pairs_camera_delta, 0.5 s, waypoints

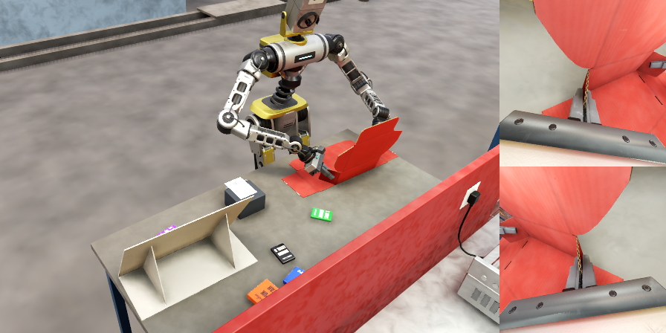R 341 38 1776, 75 61 25, -30 66 -69, 2. L 572 -48 1906, -16 95 -27, -98 -18 -4, 2. Base. Camera 1117, 3 -81 -59

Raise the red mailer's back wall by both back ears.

R: position x=+8 y=-6 z=+10 rotation rx=-4.2 ry=+17.5 rz=+19.0 grip=-2 | L: position x=-14 y=+2 z=-2 rotation rx=+3.9 ry=-17.5 rz=-18.6 grip=-2 | base forward=+0 left=+0 turn_left=+0.0
